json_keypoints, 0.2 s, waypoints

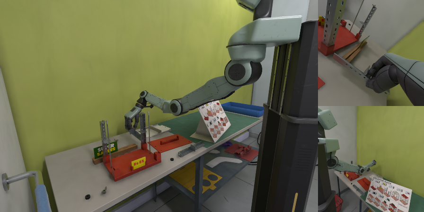R 707 -309 84, 5 1 -100, 65 76 4, 0, tips 20 47 148, 31 64 150, 8 63 150, -13 49 71. Base. Camera 287 761 528, 19 -95 -24, -98 -19 -2
{"arm": {"points": [701.1, -311.0, 203.4, 700.4, -316.9, 83.1, 713.4, -301.7, 83.9], "thumb": [19.8, 46.5, 148.5], "index": [31.0, 63.8, 150.0], "middle": [7.8, 63.0, 149.8], "ring": [-13.4, 49.3, 71.4]}, "base": [0.0, 0.0, 0.000]}

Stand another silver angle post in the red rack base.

{"arm": {"points": [704.7, -300.0, 237.1, 703.5, -311.5, 117.3, 717.4, -297.0, 117.4], "thumb": [21.8, 62.4, 143.3], "index": [29.3, 56.1, 147.0], "middle": [7.4, 55.5, 146.3], "ring": [-13.4, 49.8, 69.4]}, "base": [-0.1, 0.0, 0.000]}
